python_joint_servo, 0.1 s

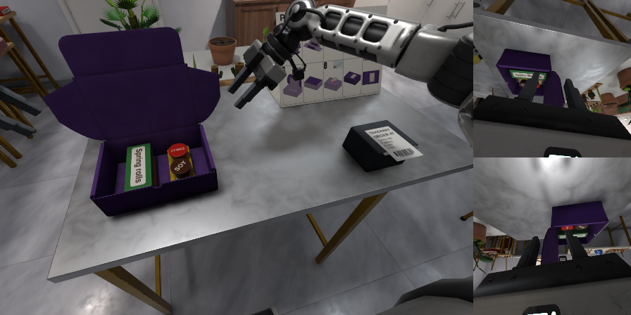R joints 89 42 -88 70 -57 68 -72, 570 -157 161, 10 64 -76, -99 -1 -14, 51. L joints 108 47 -113 64 -48 74 -83, 568 279 182, 12 -47 -87, 99 0 13, 50. Torso joints 364. Base. Camera 117 -23 437, 66 -20 -73, -28 -96 0
right.servo_j([1.554, 0.732, -1.532, 1.214, -0.993, 1.194, -1.263])
right.gripper.move(0.051)
left.servo_j([1.885, 0.820, -1.979, 1.116, -0.841, 1.285, -1.440])
left.gripper.move(0.050)
torso.move(0.364)
base.move(0.000, 0.000, 0.000)

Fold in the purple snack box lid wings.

right.servo_j([1.554, 0.576, -1.527, 0.926, -0.948, 1.333, -1.317])
left.servo_j([1.804, 0.633, -1.956, 0.770, -0.778, 1.458, -1.520])
